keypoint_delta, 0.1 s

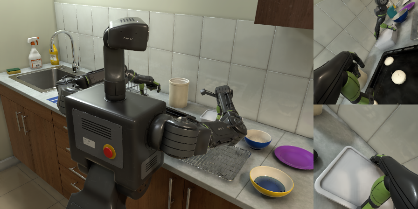R 357 626 1261, -1 100 4, 49 -2 87, 96, tips 16 -27 115, 20 121 114, 4 121 116, -13 121 113, -28 112 97. L -8 536 1371, 40 91 13, -91 40 -3, 38, tips 15 -11 114, 15 -83 115, 6 -44 74, -10 -40 66, -22 -39 59. Base. Camera 1575, 1 40 92, 100 -3 0

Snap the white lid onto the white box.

R501509500500499499500501499t501521508i500486506m501492503r500495502l500500500 L501501503505499499496503499t500500500i500500500m500500500r500500500l500500500 B500500500
